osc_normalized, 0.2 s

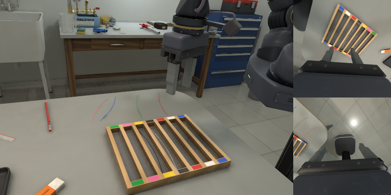R 445 31 1078, 0 0 -100, 0 -100 0, 110. L 393 477 967, 0 0 -100, 40 92 0, 54. Camera 336 927 1162, 25 -85 -47, -94 -32 8

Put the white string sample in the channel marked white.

[0.000, 0.000, 0.000, 0.000, 0.000, 0.000, -1.00, 0.020, 0.060, -0.279, -0.004, 0.006, -0.319, 0.74]
